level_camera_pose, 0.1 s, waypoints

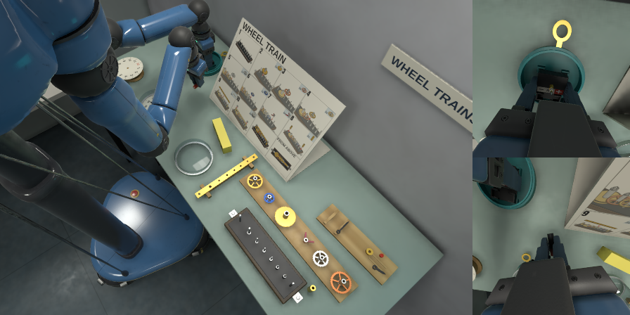R -148 873 783, 10 98 15, 83 0 -55, 12. L -136 926 944, 0 100 0, 53 0 -85, 53. Base. Camera 955, -1 88 47, 100 1 0
R463718446510598515583500445012 L466731486500600500553500415053 B500500500

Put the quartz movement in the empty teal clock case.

R463718446510598515583500445000 L466731486500600500553500415043 B501500500
